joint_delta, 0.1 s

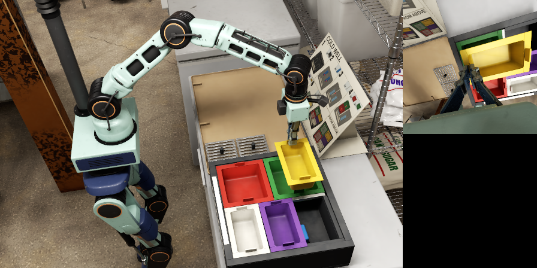R joints 4 44 -24 69 18 71 -28, 606 -182 239, 0 1 -100, 0 -100 -1, 3. Torso joints 431. Base. Camera 289 -1151 1316, 2 70 -72, 99 -12 -9

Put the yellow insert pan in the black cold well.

R568547506411504535462497 B500500500
